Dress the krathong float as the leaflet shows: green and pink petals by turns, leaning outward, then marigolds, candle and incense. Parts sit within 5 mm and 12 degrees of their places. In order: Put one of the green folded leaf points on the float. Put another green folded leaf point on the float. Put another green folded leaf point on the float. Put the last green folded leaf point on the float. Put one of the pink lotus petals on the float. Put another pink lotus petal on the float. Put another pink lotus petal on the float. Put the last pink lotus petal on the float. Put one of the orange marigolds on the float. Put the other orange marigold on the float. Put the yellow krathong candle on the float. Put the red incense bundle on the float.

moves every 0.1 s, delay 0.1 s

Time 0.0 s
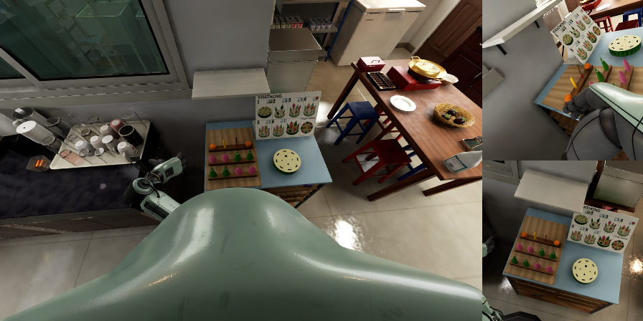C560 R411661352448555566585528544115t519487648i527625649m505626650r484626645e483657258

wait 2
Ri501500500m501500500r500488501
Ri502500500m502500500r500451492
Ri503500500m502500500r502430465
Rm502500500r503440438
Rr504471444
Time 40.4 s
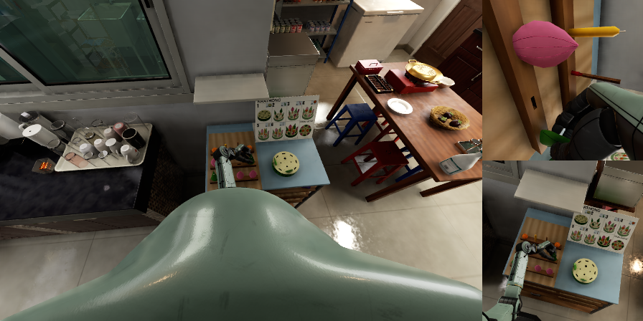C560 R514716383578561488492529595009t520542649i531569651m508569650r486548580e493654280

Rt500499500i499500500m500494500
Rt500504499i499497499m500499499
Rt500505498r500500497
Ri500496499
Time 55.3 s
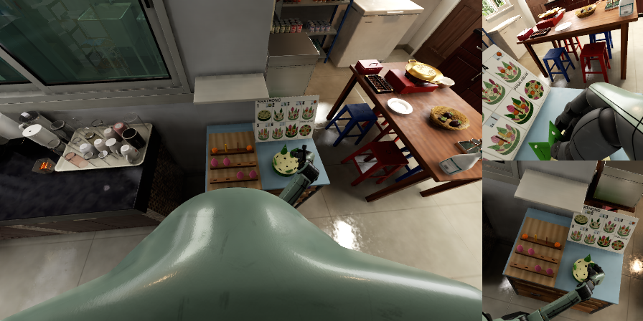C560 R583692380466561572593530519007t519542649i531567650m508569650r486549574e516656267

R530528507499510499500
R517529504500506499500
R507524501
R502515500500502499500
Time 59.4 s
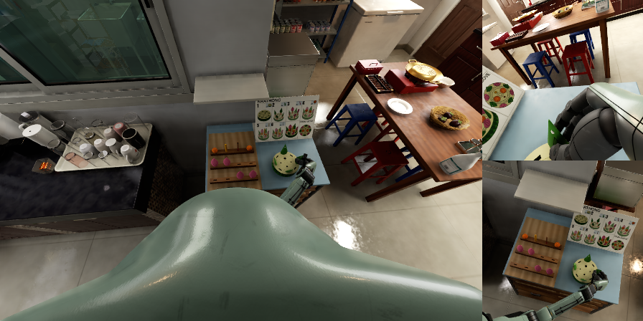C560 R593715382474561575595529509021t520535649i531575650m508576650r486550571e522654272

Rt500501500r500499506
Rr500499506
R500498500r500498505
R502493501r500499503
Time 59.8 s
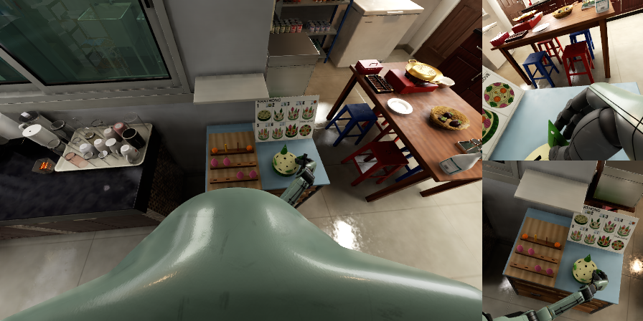C560 R593715382474561575595529509022t520536649i531577650m508577650r486549579e522654272

R504486501
R507477501
R509470500
R508467500499499500500
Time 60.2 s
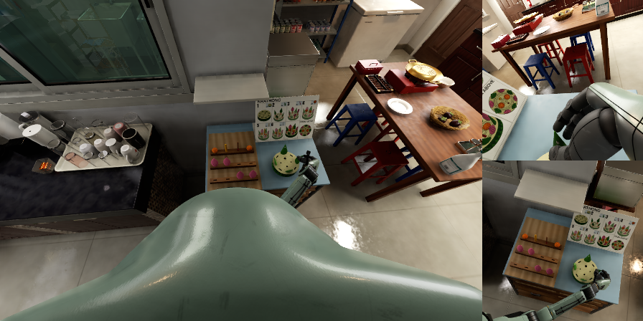C560 R596706382474561575595529509022t520536649i531577650m508577650r486548580e522654272

R503469500498497500500
R492473499497492500500
R482479497496488500500
R477485496495485499500
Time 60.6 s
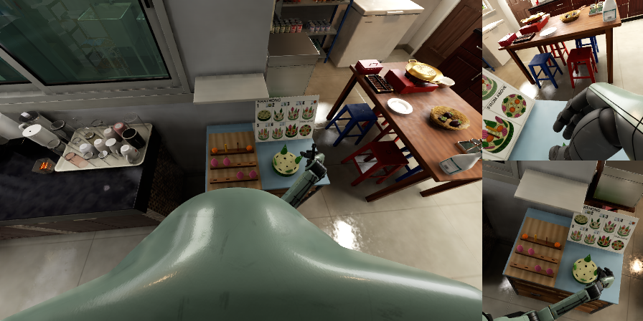C560 R593694381467565569594529517021t520536649i531577650m508577650r486548580e523654272

R475490497494483499500
R475494497494482499500
R475496497494481498500
R474497497494481498500
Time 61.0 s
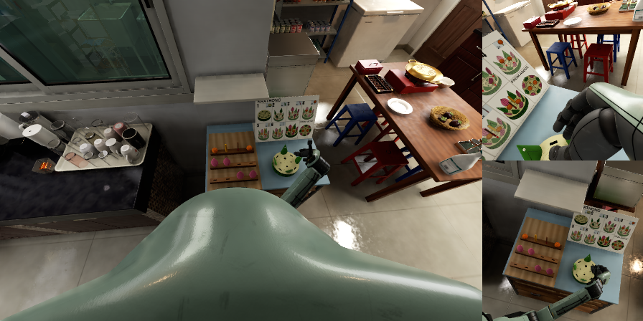C560 R581691379454572552588529538021t520536649i531577650m508577650r486548580e523654272

R473497497494482498500
R472498497494482497500
R472499497494482497500
R473500497495482497500
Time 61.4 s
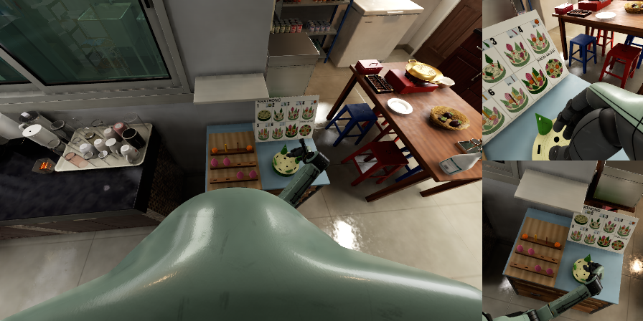C560 R569690377446578532576530558021t520536649i531577650m508577650r486548580e522653274

R473500497495482496500
R472500497495482496500
R472499497495482496500
R472499497496483495500
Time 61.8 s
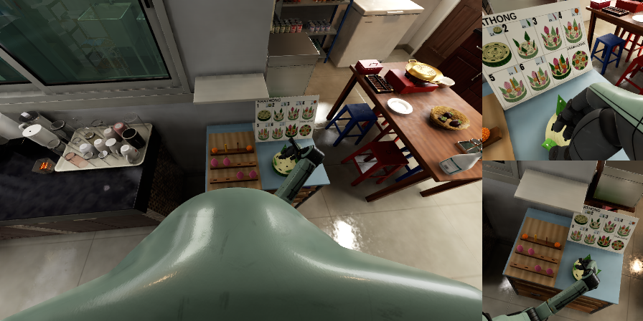C560 R557690374446583511560530574021t520536649i531577650m508577650r486548580e521653276

R472499497496483495500
R472500497496482495500
R472500497497482495500
R471501496497483495500
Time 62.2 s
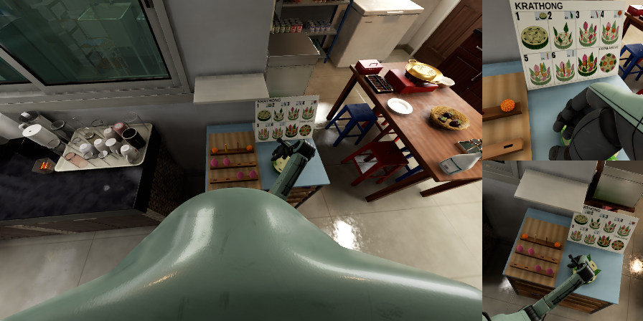C560 R545690372453588492541530586021t520536649i531577650m508577650r486548580e518653277

R471502495497483495500
R471503495498483495500
R472503495499483494500
R473505494499483494500
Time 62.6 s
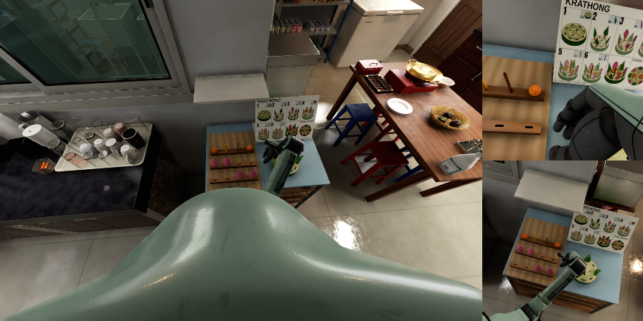C560 R532692369465591479520529593021t520536649i531577650m508577650r486548580e514654277

R473507494499482494500
R473510493499483494500
R474514491500484495500
R479519490500487496500
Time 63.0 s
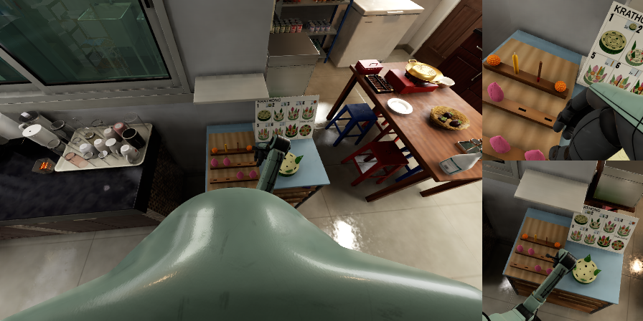C560 R521696365481594471498529596021t520536649i531577650m508577650r486548580e509655274

R486521491500492497500
R494517494500496499500
R499512496
R500506498
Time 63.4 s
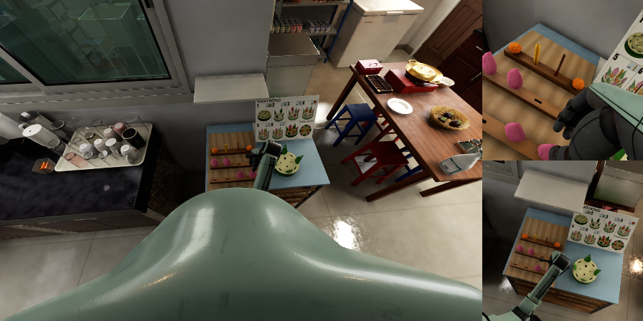C560 R518704362486594469491530595021t520536649i531577650m508577650r486548580e507656271

hold
hold
hold
R501505499
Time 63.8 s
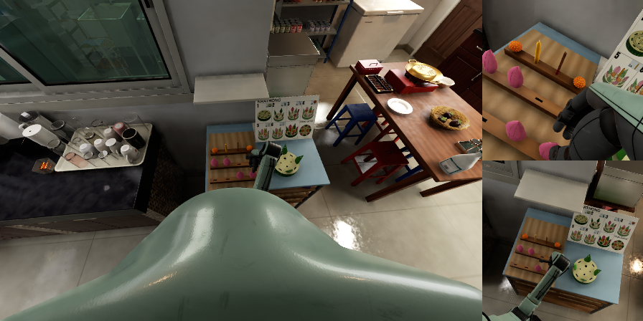C560 R518704362485594469491530595021t520536649i531577650m508577650r486548580e507656271

R501511497
R501518495
R501522493
R500521493
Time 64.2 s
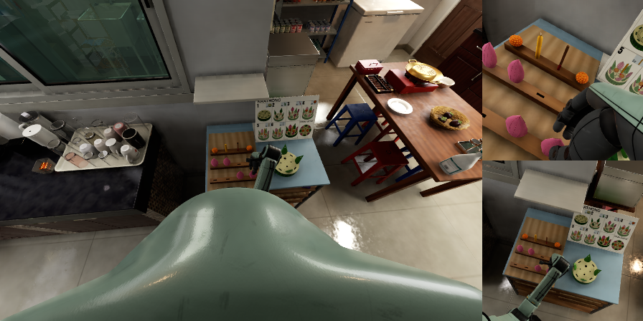C560 R518711360485594469491530595021t520536649i531577650m508577650r486548580e506657268

R500516495t500502500i499498500m500497500
R501510497t500505500i499494500m500494500
R501506498t500505500
R500504499t500505500i500494500m500494500
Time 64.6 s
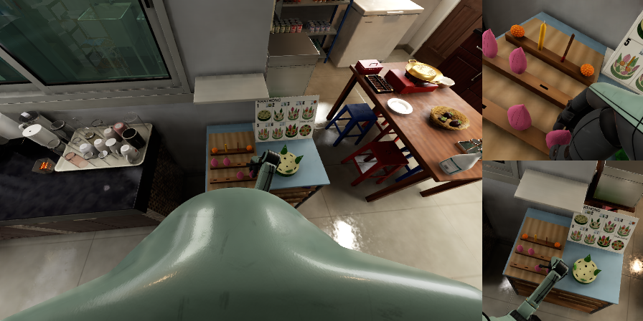C560 R518717358485594469491530595013t520540649i530572650m508572650r486548580e506657266

Rt500505500i500494500m500494500
Rt500505500i500494500m500494500
Rt499505500i500494500m500494499
Rt500503499i500498499m500498498
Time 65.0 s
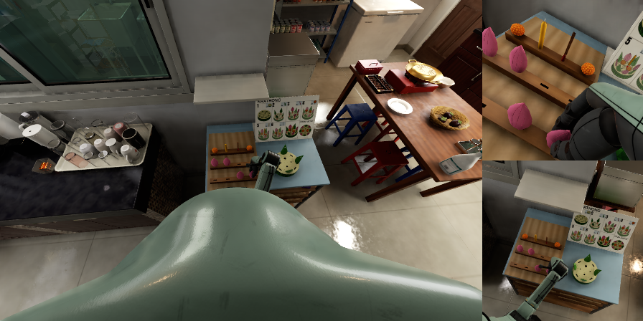C560 R518717359485594469491530595005t520543650i531567651m508567651r486548580e506657266

Rt500504498m500498498r500500498
R500500499r500500497
Rr500500496
R500499500
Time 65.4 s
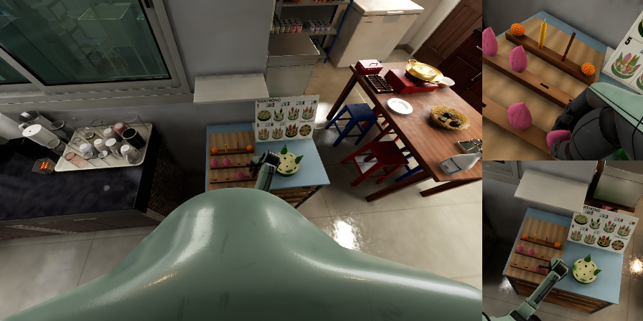C560 R518717358485594469491530595005t520543649i531567650m508567650r486548577e506657266

R500494500
R500488500
R500482500r500501499
R500476500501501500500
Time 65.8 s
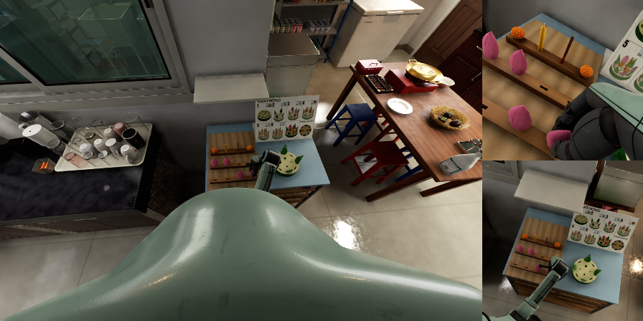C560 R518712358485594470491530595005t520543649i531567650m508567650r486549575e506657266

R503466502500503500500
R508457504500505500500
R517454509500509500500
R526457514500512500500
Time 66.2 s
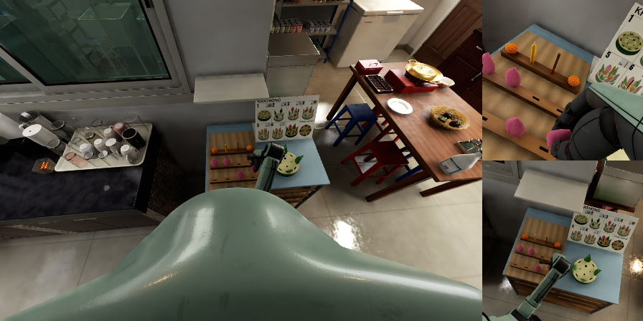C560 R522695361483595472500528596004t520544649i531567650m508567650r486549575e508657270

R535466520500513501500
R542477523500513501500
R546488525500513500500
R548495526500513499500
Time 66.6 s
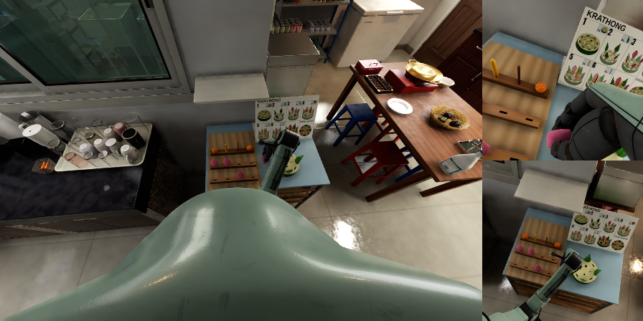C560 R539684370477594477519528594004t520544649i531567650m508567650r486549575e516652282

R548498526501513499500
R548499526502513499500
R548500526501514499500
R548502527501514498500
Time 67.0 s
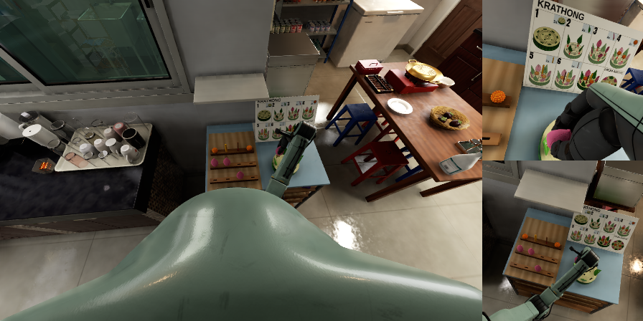C560 R560683382473594482537528589004t520544649i531567650m508567650r486549575e526645293

R547508526502513498500
R545515525502513498500
R539526521501513498500
R530534516501512498500t501504499i499498499
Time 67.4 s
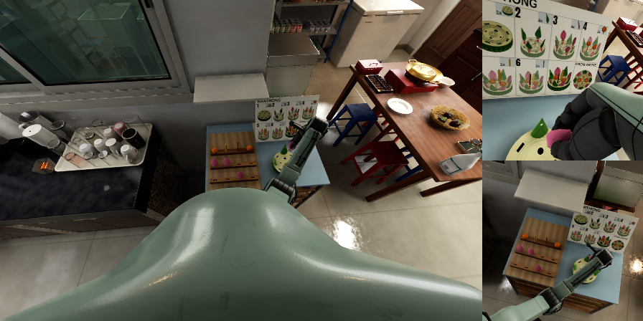C560 R580690393470595488554527580004t520544649i531567650m508567650r486549575e536635302

R519536510502509498500
R509533505502505498500
R502524502
R500515501
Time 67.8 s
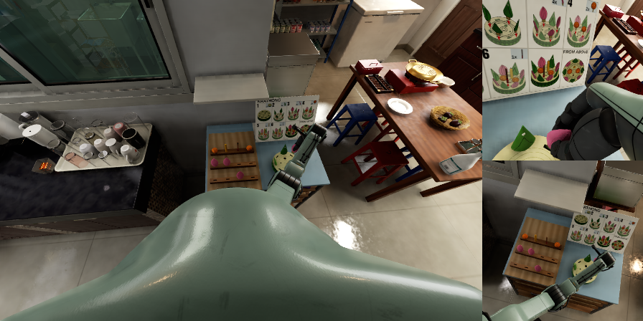C560 R585704396470595491561526575005t520544649i530567650m508567650r486549575e539632305

R499508500
hold
hold
hold
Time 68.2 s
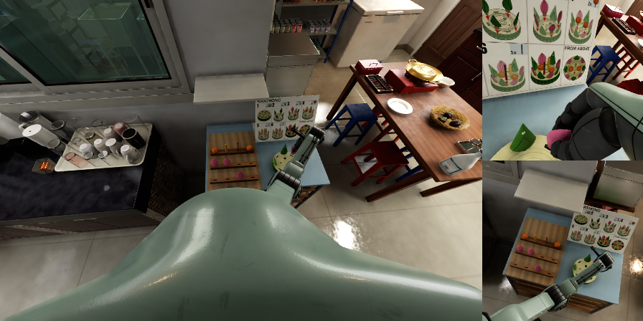C560 R585706396471595492561525575005t520544649i530567650m508567650r486549575e539632305

R499503500500501500500t501508498i500496499m500497499
R500506500t502513496i499493498m499494498r500500498
R500505500t502516495i499492498m499493497r500501497
Ri498492497m499492496r500501497
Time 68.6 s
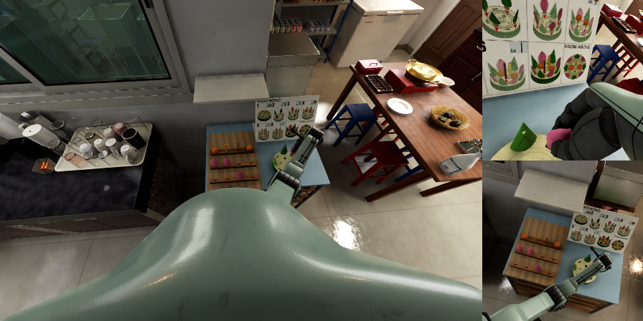C560 R585707396471595492562525574003t520545648i531567650m508566650r486550573e539632305

Rr500501497
Ri498492497r500501497
R500500500m500493497r500501497
R500502501
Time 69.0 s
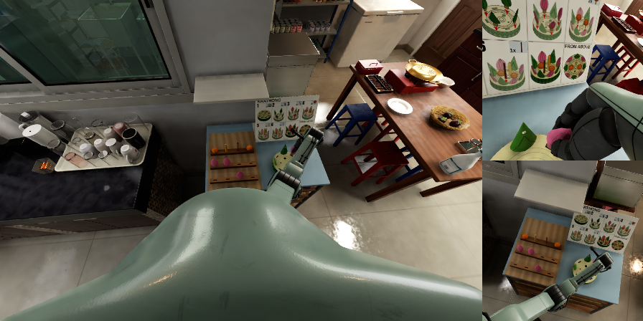C560 R585707396471595492562525574002t520545648i530567650m508566650r486551569e539632305

R501504502
R501505502
R501505501
R500505500
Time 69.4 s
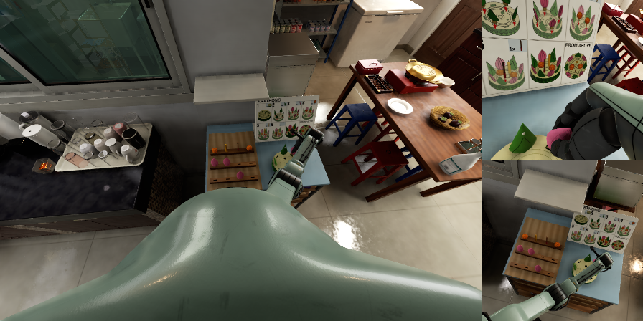C560 R585710397471595492562525574002t520545648i530567650m508566650r486551568e539631306

R500505500
R500506500
R500505500
R500505500
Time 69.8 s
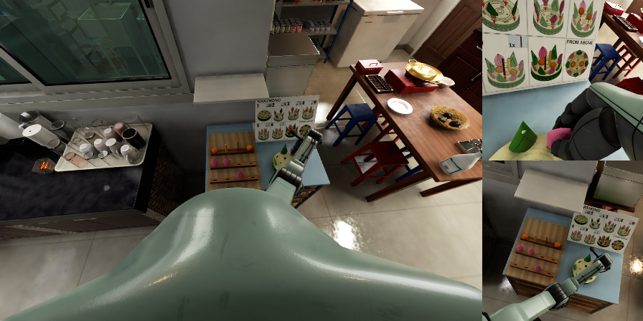C560 R585712397471595492562525574002t520545648i530567650m508566650r486551568e540630307

R500505500
R500505499
R499506499
R500506500
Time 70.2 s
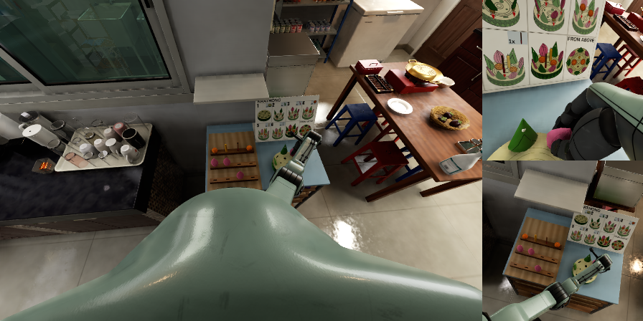C560 R585714397471595492562525574002t520545648i530567650m508566650r486551568e540629307

R500504500
hold
hold
Rt501510497i499495498m499495498
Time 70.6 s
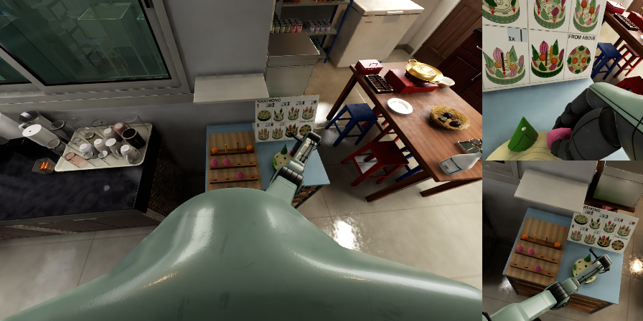C560 R586715397471595492562525574003t520544649i530567650m508566650r486551568e540629308

Rt500502500i500499500m500499500
Rt500499500i500501500m500501500
hold
Rt500499500i500501500m500501500
Ri500501500m500501500
Rt500496500i500504500m500504500
Rt500493499i500506499m500507499r500498504
Rt500495500i500505500r500499506
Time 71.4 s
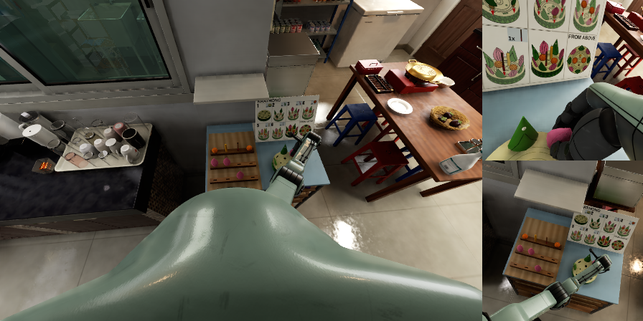C560 R585716397471595492562525574013t520540649i530571650m508571650r486551569e540629308

Rr500499506
R500498501r500499506
R501492502t500501500r500499505
R503484504r500499504
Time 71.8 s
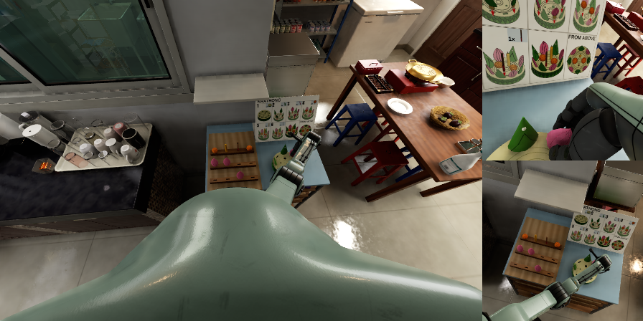C560 R586714397471595492562525574019t520537649i531574650m508575650r486549577e540629308

R504476504
R503471504500499500500
R497474502r500500501
R487479498498497499500
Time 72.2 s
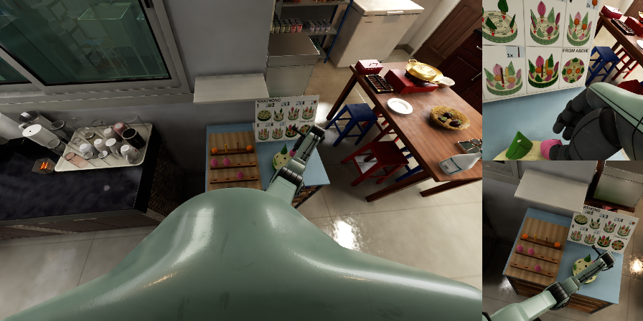C560 R586703399471595492561525575018t520538649i531574650m508575650r486549579e540630307

R473484493496493496500
R461487488495490495500t500498500i500502500m500501500
R453492485494487494500
R451496483493485492500
